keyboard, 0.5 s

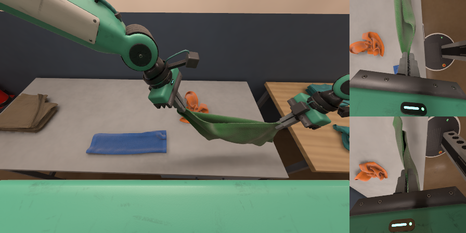R 397 426 262, -35 94 -1, 0 -1 -100, 4. L 21 320 265, 45 89 -1, -27 13 -95, 3. Base. Head 0 54. Camera 1538, 0 81 58, 100 0 0

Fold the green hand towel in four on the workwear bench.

R> d22 r43 s15 l14 x4 L> a12 f53 s15 k7 q15 x3
